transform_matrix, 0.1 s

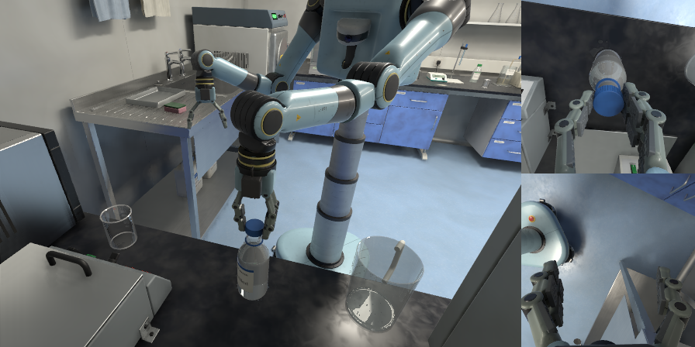R 531 -193 177, 7 21 -97, 94 -33 0, 104. L 635 365 183, 0 0 -100, -77 64 0, 36. Camera 845 735 557, -44 -74 -51, -87 49 4
right matrix: 0.321 0.945 0.069 0.531 0.920 -0.328 0.214 -0.193 0.225 -0.005 -0.974 0.177; gripper: 0.104
left matrix: -0.640 -0.769 -0.004 0.635 -0.769 0.640 0.002 0.365 0.001 0.005 -1.000 0.183; gripper: 0.036

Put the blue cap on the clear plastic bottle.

right matrix: 0.321 0.945 0.070 0.531 0.920 -0.328 0.214 -0.193 0.225 -0.005 -0.974 0.177
left matrix: -0.640 -0.769 -0.004 0.636 -0.769 0.640 0.002 0.365 0.001 0.004 -1.000 0.179; gripper: 0.000
